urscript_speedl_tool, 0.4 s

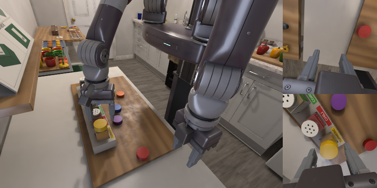R -115 350 357, 0 100 -1, 100 0 8, 63. L 142 332 216, 0 100 0, -47 0 88, 47. Base. Camera 495, 4 57 82, 100 -7 0

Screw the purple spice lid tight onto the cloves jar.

speedl(in_tool([0.109, 0.057, 0.007, 0.02, 0.02, -1.84]), a=5) # right
rq_move(84) # right
speedl(in_tool([0.000, 0.000, 0.000, 0.00, 0.00, 0.00]), a=5) # left
rq_move(128) # left
set_base([0.000, 0.000, 0.000])
